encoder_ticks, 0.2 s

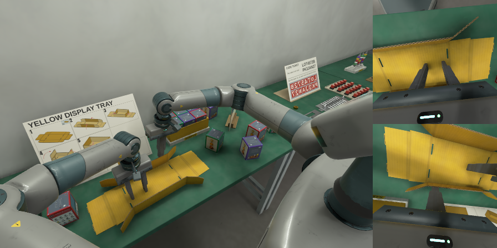R joints 84 25 -82 95 -94 88 -102, 630 -57 857, 3 13 -99, 15 98 13, 0. L joints 98 28 -109 106 -87 73 -113, 568 108 815, 0 0 -100, 16 99 0, 46. Torso joints 607. Base. Camera 114 292 1503, 56 -56 -61, -70 -71 0
3003,2334,1114,3124,980,3051,884,0,3167,2369,806,3259,1057,2883,767,46,607,0,0,2048

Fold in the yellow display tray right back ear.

2991,2369,1134,3089,992,3024,811,0,3157,2368,801,3256,1048,2875,767,46,606,0,0,2048
